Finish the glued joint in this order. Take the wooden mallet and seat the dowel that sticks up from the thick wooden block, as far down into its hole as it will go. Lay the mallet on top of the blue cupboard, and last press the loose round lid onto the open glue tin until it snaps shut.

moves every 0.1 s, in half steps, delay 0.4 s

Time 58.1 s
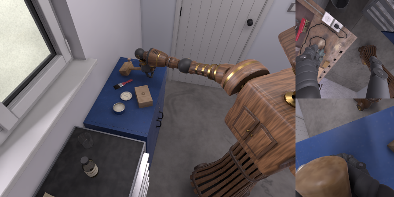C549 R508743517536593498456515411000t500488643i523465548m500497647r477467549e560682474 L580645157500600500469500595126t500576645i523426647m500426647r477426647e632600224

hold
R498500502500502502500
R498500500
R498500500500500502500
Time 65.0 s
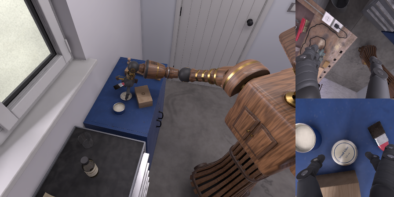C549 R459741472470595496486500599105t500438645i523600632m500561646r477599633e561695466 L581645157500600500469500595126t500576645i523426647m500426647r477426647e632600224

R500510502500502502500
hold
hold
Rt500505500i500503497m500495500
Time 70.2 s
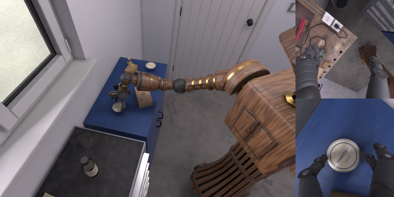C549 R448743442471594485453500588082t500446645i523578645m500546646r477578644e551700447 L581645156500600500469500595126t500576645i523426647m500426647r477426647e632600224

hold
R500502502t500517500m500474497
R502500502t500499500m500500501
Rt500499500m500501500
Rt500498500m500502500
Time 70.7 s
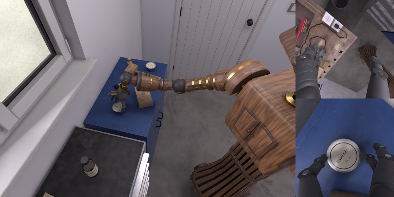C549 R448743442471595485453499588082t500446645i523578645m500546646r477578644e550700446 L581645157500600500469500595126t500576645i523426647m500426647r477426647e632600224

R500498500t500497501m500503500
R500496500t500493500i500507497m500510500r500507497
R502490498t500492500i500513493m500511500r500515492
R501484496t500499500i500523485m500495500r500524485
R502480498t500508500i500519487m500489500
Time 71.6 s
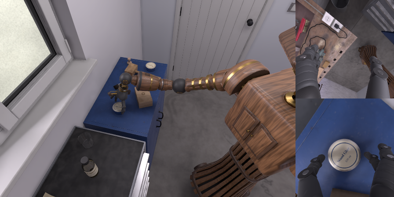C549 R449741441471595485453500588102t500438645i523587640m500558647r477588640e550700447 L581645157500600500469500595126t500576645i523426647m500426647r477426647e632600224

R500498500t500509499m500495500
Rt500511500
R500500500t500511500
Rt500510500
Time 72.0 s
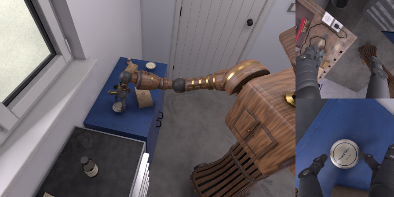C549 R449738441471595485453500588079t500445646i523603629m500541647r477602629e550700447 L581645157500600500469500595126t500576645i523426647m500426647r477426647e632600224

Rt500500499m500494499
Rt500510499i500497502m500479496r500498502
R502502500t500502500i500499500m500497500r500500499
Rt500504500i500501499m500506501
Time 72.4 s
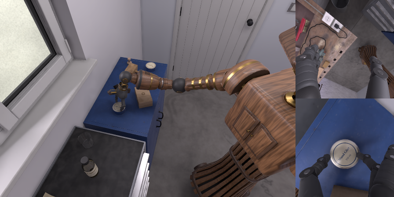C549 R449738441471595485453500588065t500454645i523603629m500537647r477603629e550699447 L581645157500600500469500595126t500576645i523426647m500426647r477426647e632600224

R500504500
R500504500r500502498
R500506500r500502498
R500512502
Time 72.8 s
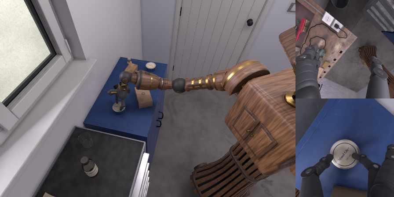C549 R449738441471595485453500588045t500462645i523600631m500525645r477601630e550700447 L581645157500600500469500595126t500576645i523426647m500426647r477426647e632600224

R502518502
R502530502r500502498
R502542502r500505496
R500550502
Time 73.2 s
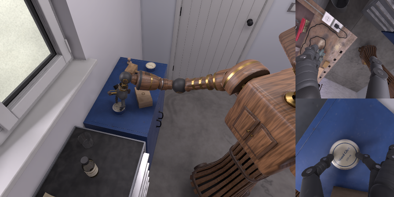C549 R449739441471595485453500588055t500462645i523603629m500535647r477599633e550700447 L581645157500600500469500595126t500576645i523426647m500426647r477426647e632600224

R501556504
R501558504
R501558504t500499502r500502498
hold
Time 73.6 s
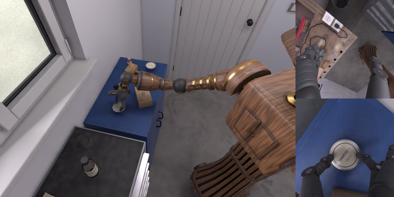C549 R449740441470594485453499588056t500463644i523603629m500536646r477597634e550700447 L582645156500600500469500595126t500576645i523426647m500426647r477426647e632600224

Rm500499502
Rr500502498
Rt500499502r500503497
R500554502t500499503
R500532502t500498503
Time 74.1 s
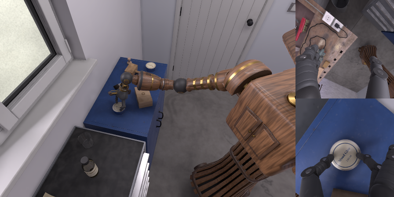C549 R449740441469594484453500588056t500463644i523603629m500537645r477601631e550700447 L582646156499600500469500595126t500576645i523426647m500426647r477426647e632600224

R500506502t500493502m500504502
R502482500t500482501m500514502
R506458499t500479500m500519501
R516442497t500488499m500512499
R524442495t500497498m500504498
R522448496m500499499
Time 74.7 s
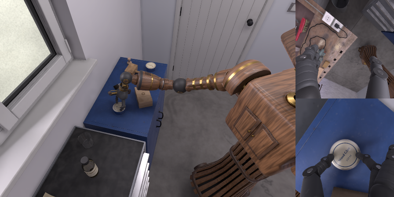C549 R449740441471594484453501588056t500462646i523603629m500536647r477601631e550700447 L581645156500600500469500595126t500576645i523426647m500426647r477426647e632600224

R518452498t500502499
R516452499
R516454497
R512470498
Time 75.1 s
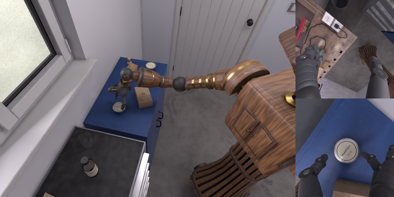C549 R452729440471595485453499589088t500446646i523603629m500552647r477601631e551699450 L581645156500600500469500595126t500576645i523426647m500426647r477426647e631600224

hold
R502500500
hold
hold
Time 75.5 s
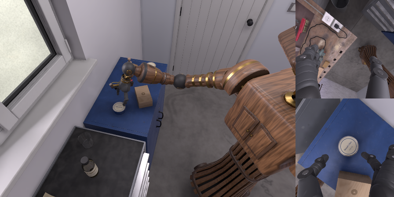C549 R455720440471595485453499588085t500448645i523603629m500551647r477601631e552697454 L580645157500600500469500595126t500576645i523426647m500426647r477426647e631600224

hold
hold
hold
hold
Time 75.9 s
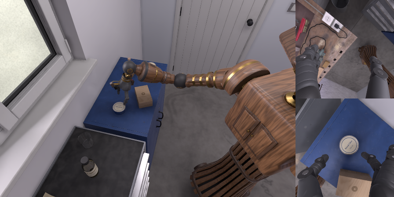C549 R456717439471595485453500588085t500448645i523603629m500551647r477601631e552696454 L581645156500600500469500595126t500576645i523426647m500426647r477426647e632600224

hold
hold
hold
hold
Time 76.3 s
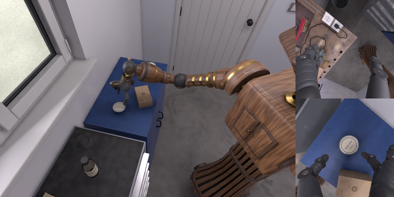C549 R456717439471595485453500588085t500448645i523603629m500551647r477601631e552696454 L581645157500600500469500595126t500576645i523426647m500426647r477426647e632600224

hold
hold
hold
hold
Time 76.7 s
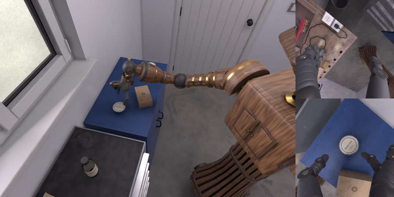C549 R456718440471595485453500588085t500448645i523603629m500551647r477601631e552696454 L580645157500600500469500595126t500576645i523426647m500426647r477426647e632600224

hold
hold
hold
hold
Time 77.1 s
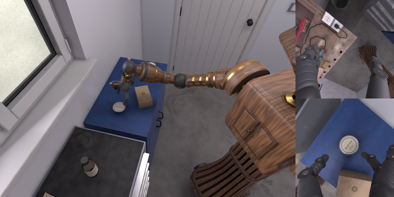C549 R456718439471595485453500588085t500448645i523603629m500551647r477601631e552696454 L581645157500600500469500595126t500576645i523426647m500426647r477426647e632600224

done
